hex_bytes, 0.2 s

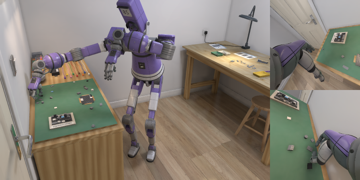R -659 740 1335, 0 100 0, -18 0 -98, 12, tips 17 28 106, 18 66 108, 6 43 74, -10 40 66. L -143 515 1218, 0 100 0, 32 0 95, 96, tips 15 12 123, 21 -106 124, 4 -106 125, -13 -107 122. Base. Camera 766, 0 46 89, 100 0 0

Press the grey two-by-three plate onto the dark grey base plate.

8708158737FE8007E2E09800800800800800800800800800800800800800800800800800800000800800800800800800800800800800800800800800800
